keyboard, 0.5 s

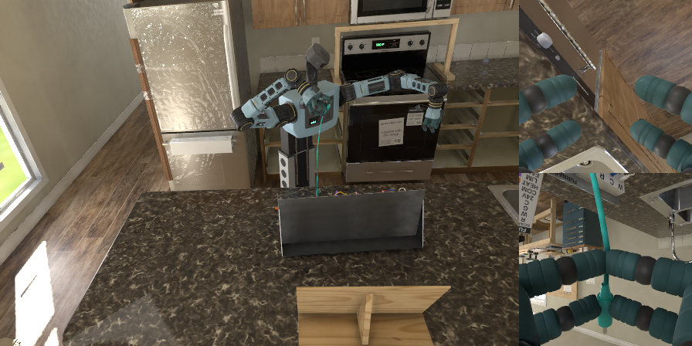R 232 661 1453, 59 58 -56, 69 0 72, 0, tips 19 -4 108, 19 6 108, -19 9 107, -19 -10 107. L 802 927 1725, -1 100 0, 62 0 78, 35, tips 19 26 110, 19 -26 110, -19 -25 110, -19 26 111. Base. Camera 1146, -5 54 84, 100 8 0

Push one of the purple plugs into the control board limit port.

L> x1
